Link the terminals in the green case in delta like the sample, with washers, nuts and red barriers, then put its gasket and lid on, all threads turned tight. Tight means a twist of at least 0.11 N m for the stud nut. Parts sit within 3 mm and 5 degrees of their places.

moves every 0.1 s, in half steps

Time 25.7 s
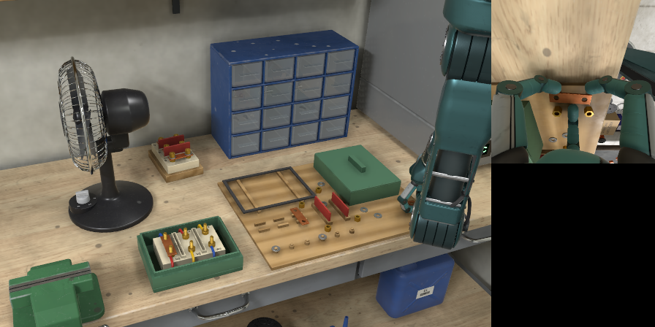C531 R615703531500600500486500401041t500471636i525514636m475514636e590651451

hold
Rt500505500i496498500m504498500
Rt500503500i496498500m504498500
Rt500502500i496498500m504498500
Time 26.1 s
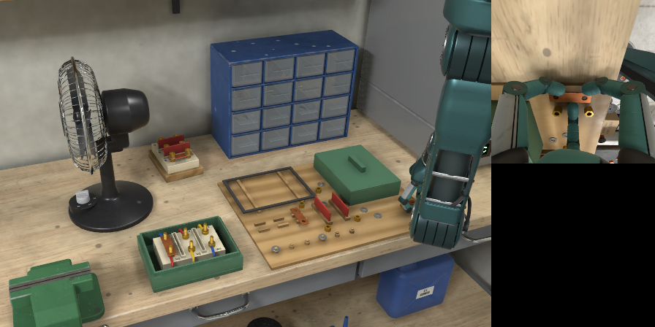C531 R615703531500600500486500401029t500477636i520512636m480512636e590651451

Rt500503500i496498500m504498500
Rt500503500i496498500m501499500
Rt500504500i501500500m499500500
Rt500504500
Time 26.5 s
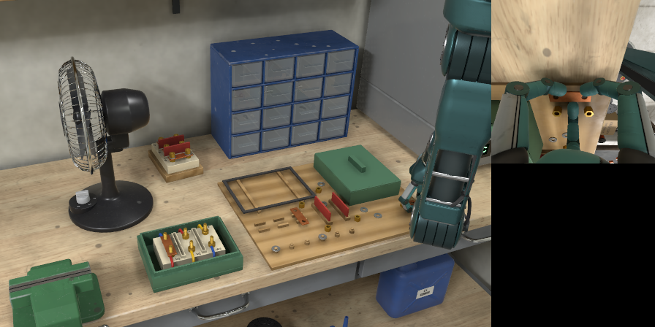C531 R615703531500600500486500401026t500480637i518510636m480511636e590651451

Rt500504500
Rt500500499i497498499m503498499
Ri495497498m505497498
R500498500
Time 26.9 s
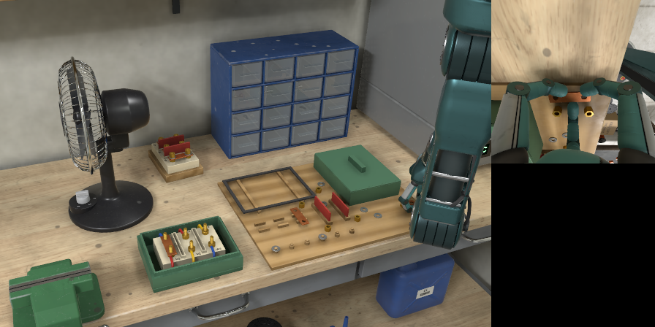C531 R615703531500600500486500401025t500481636i517510636m480511636e590651451

R500494500t500501499
R500488500
R500482500
R500480500
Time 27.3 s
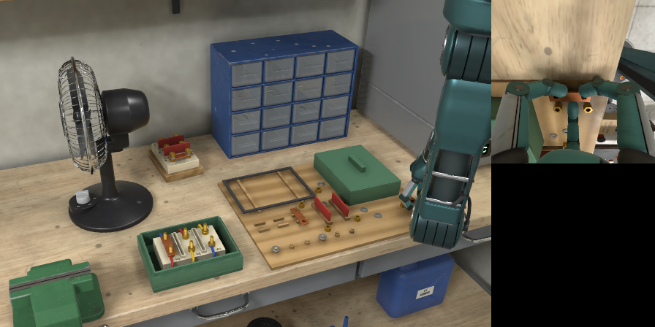C531 R615701531500600500486500401024t500481636i516509636m480511637e590651451

R500480500
R500486500
hold
hold
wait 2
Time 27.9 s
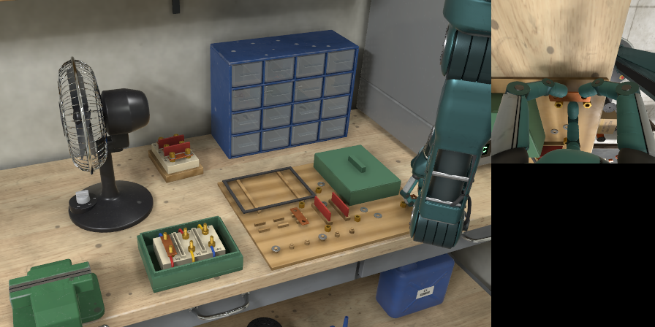C531 R615698531500600500486500401023t500481636i516509636m480511637e590651452

hold
R500486500500492500500
R496466499500482500500
R487436496500466500500
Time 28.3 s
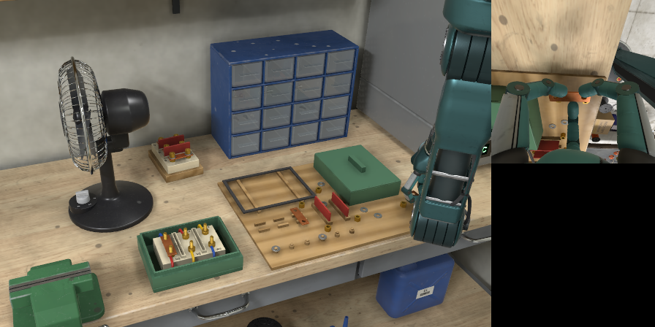C531 R614694531500600500495500400023t500481636i516509636m480511637e590651452

R471418491500452500500
R442420482500440500500
R411440472498434500500
R391466464498432502500
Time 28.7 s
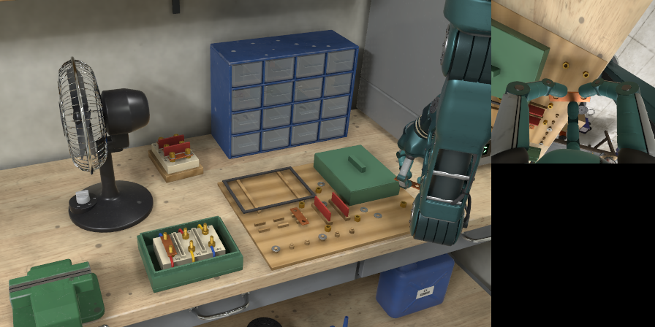C531 R601679527501600501536500407023t500481636i516509636m480511637e590651453

R381488461498432502500
R377500458498432502500
R377502460498432502500
R379502460500430502500
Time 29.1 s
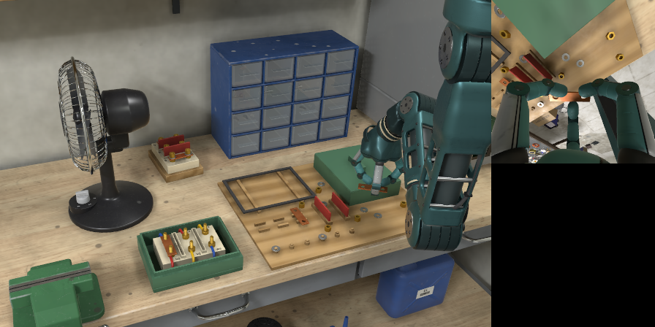C531 R577679519501600500575499434023t500481636i516509636m480511637e588651449

R379500460500430502500
R377500460498432502500
R377502460497432504500
R377502460497432504500
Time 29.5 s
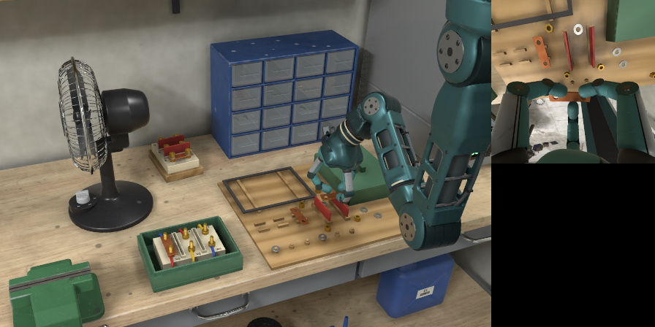C531 R552679511501600500597499477023t500481636i516509636m480511637e586651450

R377500460500432502500
R377500460500432502500
R379502460498432502500
R379502460498432502500
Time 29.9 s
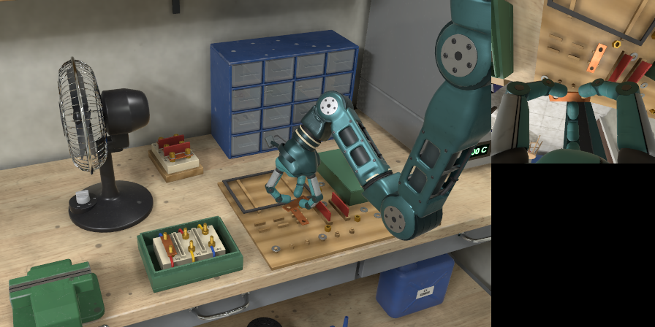C531 R528679503501600500597499525023t500481636i516509636m480511637e579650457

R377500460498432502500
R375500458498432502500
R377500460498432502500
R379500460500432502500
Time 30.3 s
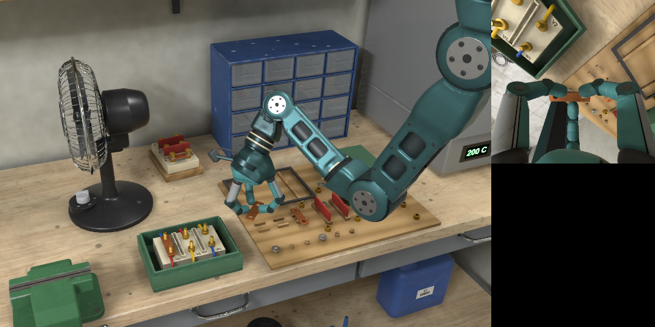C531 R503679495501600500574499567023t500481636i516509636m480511637e565645466

R379500460500432502500
R383500459498434502500
R391502464498440502500
R406504469500448502500
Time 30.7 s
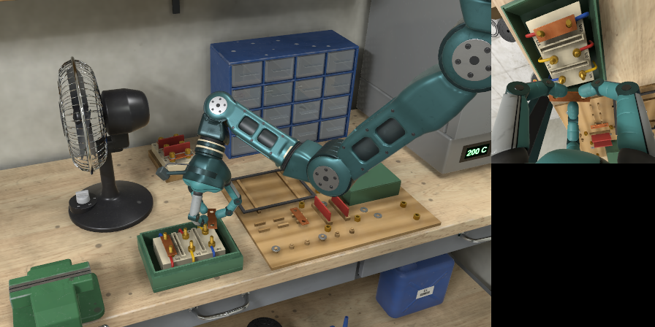C531 R480679488501600500538500593023t500481636i516509636m480511637e544635471

R425508475500456502500
R447514480500466502500
R466520488500476502500
R483522495500486500500
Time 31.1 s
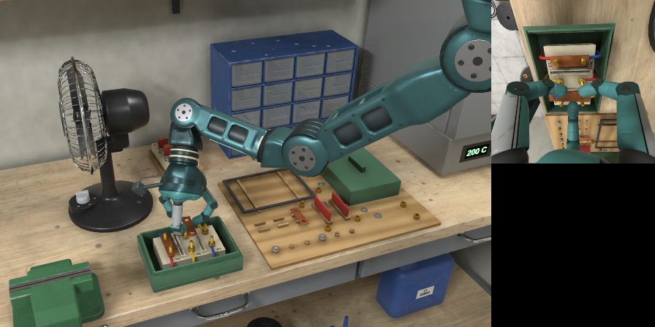C531 R469683484500600500516500599023t500481636i516509636m480511637e532625472

R494520499500492500500
R500514500
R500508500
hold
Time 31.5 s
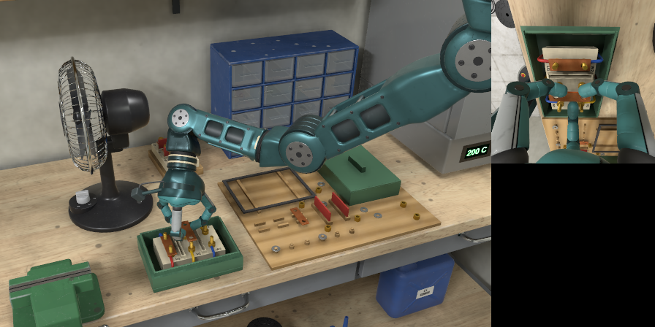C531 R469685484500600500514500599023t500481636i516509636m480511637e530623473

hold
R500500500
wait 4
R500504500
R500510500
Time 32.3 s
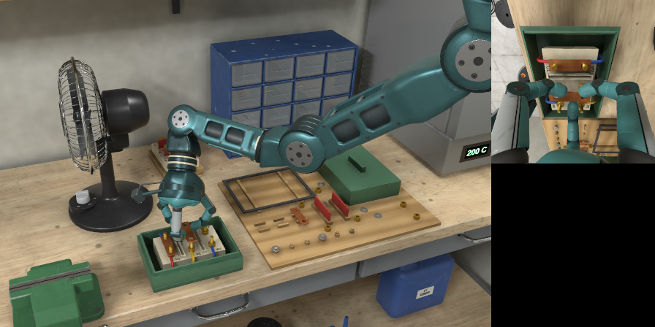C531 R469686484500600500514500599023t500481636i516509636m480511637e530623473

R500512500
R500510500
R500510500
R500508500
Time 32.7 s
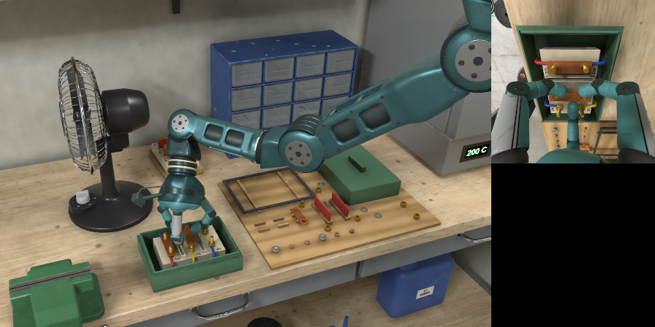C531 R469688484500600500514500599023t500481636i516509636m480511637e530623473

R500504500
hold
hold
R500506500
R500512500
